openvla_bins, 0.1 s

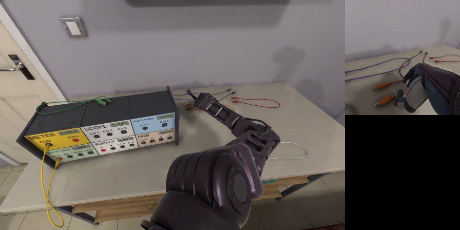R 132 -57 812, -37 33 87, 73 -48 49, 9, tips 14 24 90, 15 55 91, 5 36 62, -8 33 56, -18 33 50. Base. Head -65 44. Camera 1368, 0 -71 -70

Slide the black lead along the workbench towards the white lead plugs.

136 120 127 123 146 141 26 128 128 128 128 128 128 128 128 128 128 128 128 128 128 128 128 128 128 128 128
